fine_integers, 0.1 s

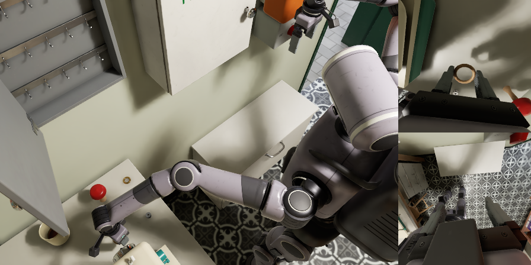R 376 -251 452, 0 0 -100, 0 -100 0, 94. L 445 610 83, 0 0 -100, 99 15 0, 49. Camera 37 623 1217, 37 -39 -84, -73 -69 0
37599,-25107,45210,31412,5,-4,9400,44540,61014,8337,-20524,-23763,-58,4899

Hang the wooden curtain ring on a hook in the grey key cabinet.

37590,-25111,45216,31417,5,0,9400,45016,60018,13235,-20813,-24206,-273,3900
